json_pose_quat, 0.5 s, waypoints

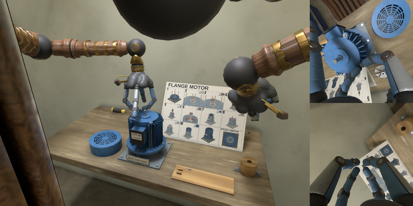R 580 -412 288, 78 -26 -57, 12 95 -27, 19, tips 0 -19 179, 19 0 178, 0 19 178, -20 0 178. L 582 58 191, -16 -9 -98, -31 95 -4, 14, tips 0 17 163, 145 0 159, 0 -17 163, -146 0 158. Base. Camera -138 -316 569, 85 35 -39, 37 -93 -2
{"right": {"position": [0.580, -0.412, 0.288], "rotation": [0.437, -0.006, 0.886, -0.151], "gripper": 0.019, "thumb": [0.000, -0.019, 0.179], "index": [0.019, 0.000, 0.178], "middle": [0.000, 0.019, 0.178], "ring": [-0.020, 0.000, 0.178]}, "left": {"position": [0.582, 0.058, 0.191], "rotation": [0.088, 0.154, -0.984, 0.033], "gripper": 0.014, "thumb": [0.000, 0.017, 0.163], "index": [0.145, 0.000, 0.159], "middle": [0.000, -0.017, 0.163], "ring": [-0.146, 0.000, 0.158]}, "base": [0.000, 0.000, 0.000]}

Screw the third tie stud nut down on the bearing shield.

{"right": {"position": [0.579, -0.412, 0.288]}, "left": {"rotation": [0.084, 0.582, -0.808, 0.042], "thumb": [0.000, 0.016, 0.163], "index": [0.147, 0.000, 0.158], "ring": [-0.145, 0.000, 0.158]}}
